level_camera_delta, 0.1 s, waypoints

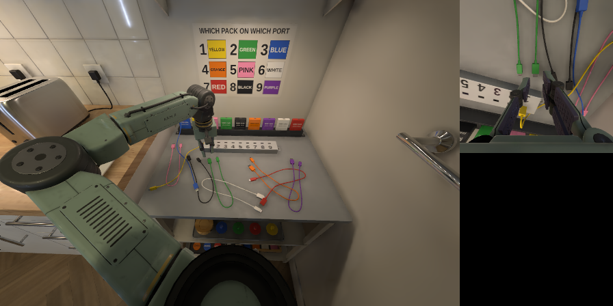R -98 460 486, -3 100 8, -96 0 -28, 24. Base. Head 1 45. Camera 529, 0 70 71, 100 0 0

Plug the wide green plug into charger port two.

R503511493500501500500 B500499500 E499500
